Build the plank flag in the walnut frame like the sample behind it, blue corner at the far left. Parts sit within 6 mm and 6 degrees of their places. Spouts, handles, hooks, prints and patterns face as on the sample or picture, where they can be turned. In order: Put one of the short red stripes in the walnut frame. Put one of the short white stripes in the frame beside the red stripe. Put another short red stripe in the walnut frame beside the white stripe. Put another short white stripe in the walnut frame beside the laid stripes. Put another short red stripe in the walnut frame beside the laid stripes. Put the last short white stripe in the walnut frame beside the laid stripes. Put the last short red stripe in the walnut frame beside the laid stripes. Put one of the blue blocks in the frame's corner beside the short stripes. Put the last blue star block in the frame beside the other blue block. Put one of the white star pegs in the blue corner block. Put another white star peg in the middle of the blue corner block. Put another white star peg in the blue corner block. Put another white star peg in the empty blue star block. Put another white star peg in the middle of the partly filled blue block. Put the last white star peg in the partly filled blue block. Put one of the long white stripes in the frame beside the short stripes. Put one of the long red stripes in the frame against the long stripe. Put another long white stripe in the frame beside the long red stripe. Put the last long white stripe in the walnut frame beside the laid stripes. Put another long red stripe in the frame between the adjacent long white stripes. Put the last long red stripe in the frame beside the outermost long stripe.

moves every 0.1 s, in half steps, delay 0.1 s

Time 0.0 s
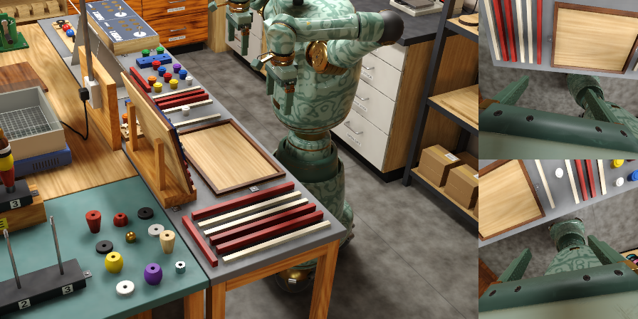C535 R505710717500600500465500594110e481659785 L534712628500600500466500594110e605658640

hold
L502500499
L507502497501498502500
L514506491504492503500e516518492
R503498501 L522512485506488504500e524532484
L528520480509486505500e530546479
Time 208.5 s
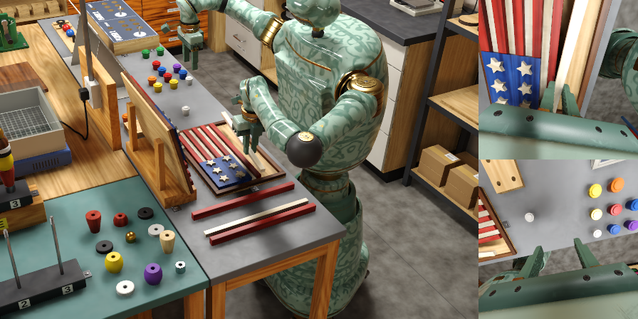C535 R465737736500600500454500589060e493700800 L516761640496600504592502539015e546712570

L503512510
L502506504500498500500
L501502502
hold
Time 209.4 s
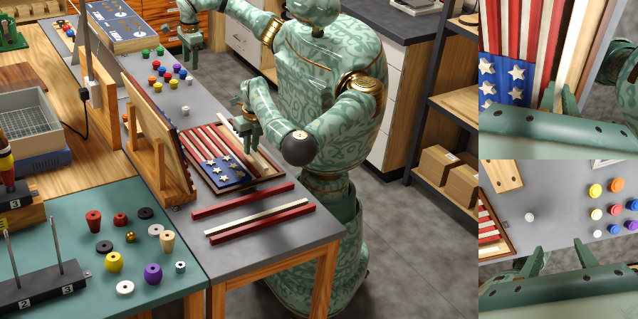C535 R465737736500600500454500589060e493700800 L517763643497600505589501545015e544713572

L505528496
L504520494
L503512496499500498500
L502506499496498497500
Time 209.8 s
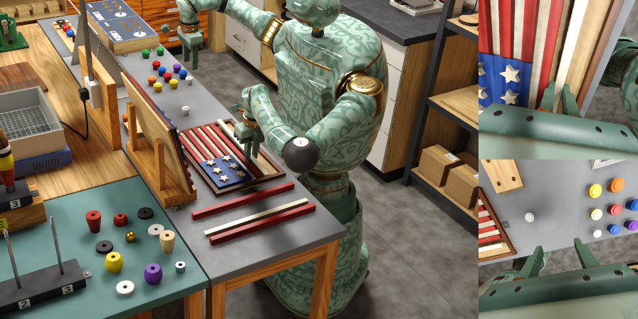C535 R465737736500600500454500589060e493700800 L517769642496600505589501545015e545718571

L502504499495498498500
L502504499496500500500
L500504500496500497500
L500504500496500497500
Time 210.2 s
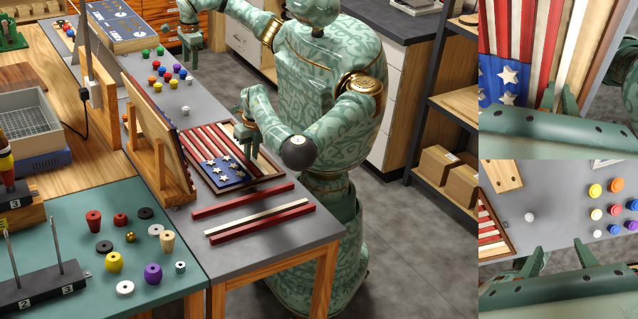C535 R465737736500600500454500589060e493700800 L517770642498600502589501545015e544717573

hold
L501502502
hold
hold
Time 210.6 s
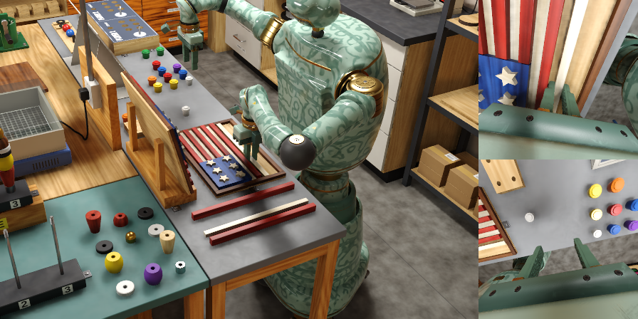C535 R465737736500600500454500589060e493700800 L517771642499600501589501546015e543717573

hold
L500500500500500500510
L500500500500500500504
L500496500
L503486501
L503474501
L501464502
L498460496500502500508
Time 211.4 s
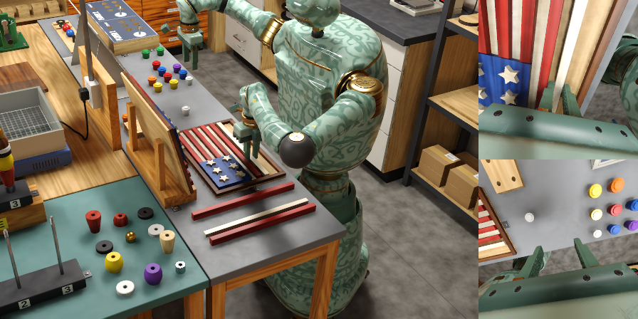C535 R465737736500600500454500589060e493700800 L517768642499600501589501546019e543714573

L497460490500508500500e504478494
L496470473500516500500
L494486454500528500500
L491496440500536500500
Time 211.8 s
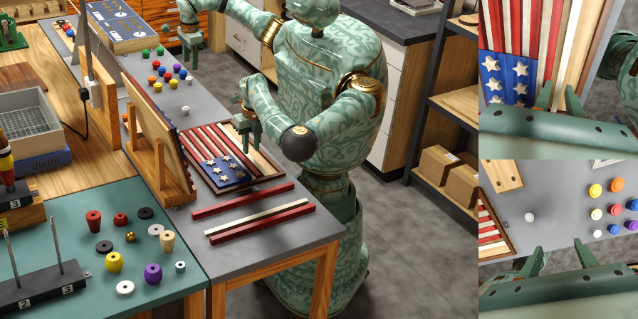C535 R465737736500600500454500589060e493700800 L517760640499600501592501540027e544710572

L490502434500538500500
L490504434500538500500
L491502435500540500500
L491502435498540501500
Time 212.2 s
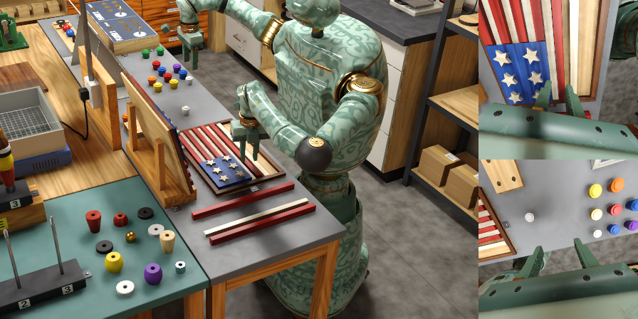C535 R465737736500600500454500589060e493700800 L515760626499600501599501514027e554714565

L490502434498540501500
L490502434498540501500e537524484
L491502435500540500500e534524488
L491502435499540498500e531520490
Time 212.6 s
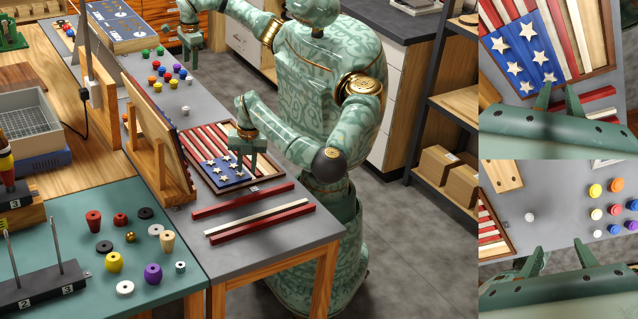C535 R465737736500600500454500589060e493700800 L512760612499600500599501484027e563718560

L489502436498538501500
L489502436498538501500
L491502435498540501500
L491502435500540500500
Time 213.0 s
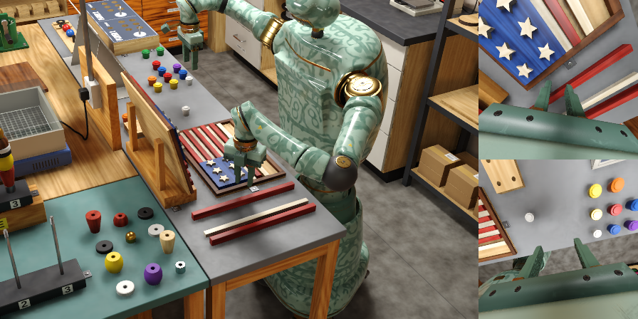C535 R465737736500600500454500589060e493700800 L510761598499600500590501456027e569722558

L489502435500540500500
L489502435498540501500
L489502436498540501500
L491502435498540501500
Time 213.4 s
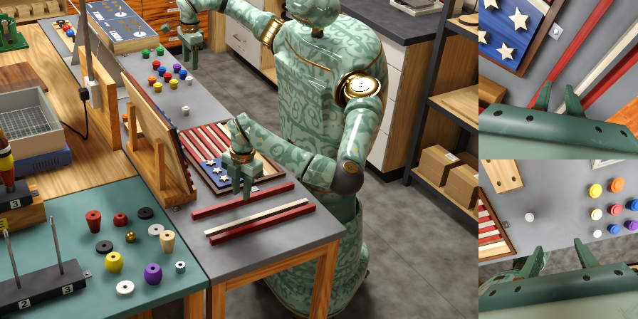C535 R465737736500600500454500589060e493700800 L507762584500600500573500432027e573725558

L491502435501538502500
L492506446501532502500
L494512465498524501500
L498512481498514501500
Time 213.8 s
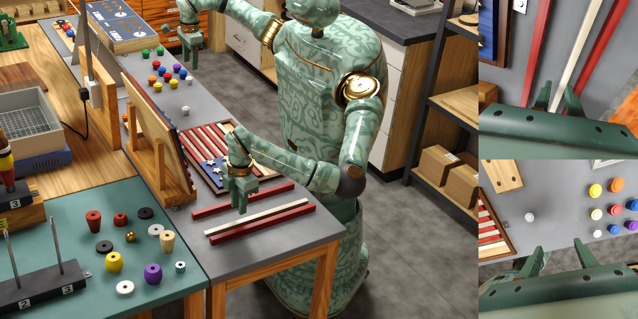C535 R465737736500600500454500589060e493700800 L505762571499600500552501415027e575728558

L497508490498506501500
L500504496
L499500498500502500500
hold
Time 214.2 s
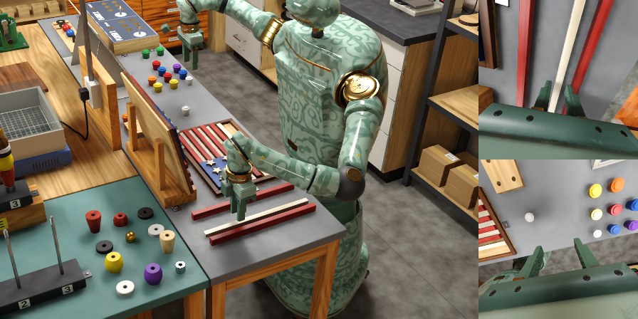C535 R465737736500600500454500589060e493700800 L505765568499600499546500411027e575730559

hold
hold
L503500501
hold
hold
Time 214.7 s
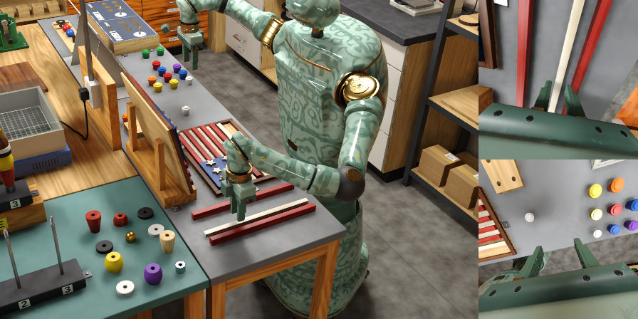C535 R465737736500600500454500589060e493700800 L505765568499600500545500411027e575730559

L500498500
L500506500
L503518501498498501500e501520506
L503528501
L503532501
